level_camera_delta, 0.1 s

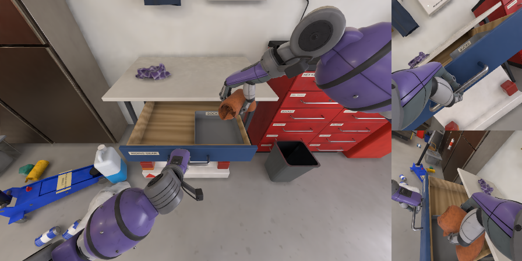R 115 240 328, 0 100 0, -82 0 57, 28, tips 16 23 124, 21 65 125, 4 66 125, -13 61 122. L -41 470 263, 3 95 30, -10 30 -95, 0, tips 16 -44 123, 23 -52 125, 4 -44 122, -12 -46 121. Base. Head 0 46. Camera 498, 0 72 70, 100 0 0

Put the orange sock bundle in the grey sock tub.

R500500499500500500498t500501500i500500501m500500500r500499500 L501497497499500500500t499500500i499499500m500499500r500498500 B500500500 E500500
